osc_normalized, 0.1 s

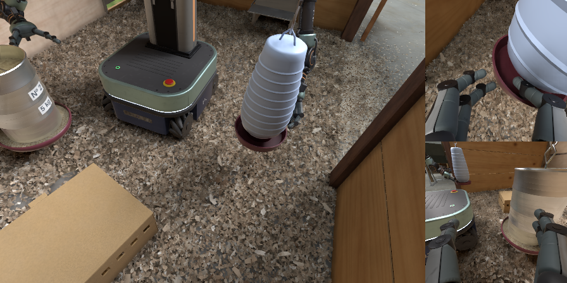R 245 -391 326, 41 89 -19, 91 -41 6, 126, tips 0 -75 146, 12 74 147, -12 74 147. L 169 572 247, 76 3 -65, 21 -96 20, 36, tips 0 38 144, 12 -25 146, -12 -7 145. Camera 817 533 825, -62 -20 -76, -37 93 6

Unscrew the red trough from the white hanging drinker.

[0.000, 0.000, 0.000, 0.000, 0.000, 0.000, -1.00, 0.000, 0.000, 0.000, 0.000, 0.000, 0.000, 0.000, 0.000, 0.000, -0.017, -0.035, 0.001, -0.002, 0.003, 0.116, 0.42, 0.000, -0.018, 0.007, 0.000, 0.000, 0.000, 0.000, 0.000, 0.000]
